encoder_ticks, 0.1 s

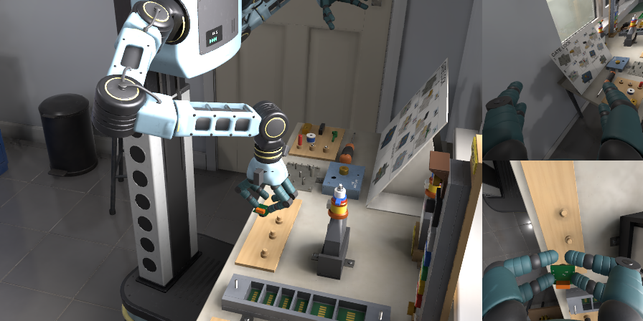R joints 56 68 -78 117 -110 79 -131, 393 -274 87, 0 0 -100, 100 0 0, 6, tips 19 -12 106, 19 10 105, -19 19 109, -19 -19 109. L joints -35 25 81 116 112 -88 15, 286 498 323, 84 -40 -36, -52 -78 -35, 112, tips 19 66 131, 19 -66 131, -19 -66 131, -19 66 131. Torso joints 705. Base. Camera 854 -1223 834, -42 75 -51, 88 48 0
2686,2826,1166,3378,798,2942,560,6,19,-12,106,19,10,105,-19,19,109,-19,-19,109,1646,2335,2973,3373,3323,1043,2221,112,19,66,131,19,-66,131,-19,-66,131,-19,66,131,705,0,0,2048

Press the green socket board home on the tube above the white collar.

2722,2800,1202,3348,838,2998,676,6,19,-12,106,19,10,105,-19,10,104,-19,-10,104,1646,2335,2973,3373,3323,1043,2221,112,19,66,131,19,-66,131,-19,-66,131,-19,66,131,705,0,0,2048
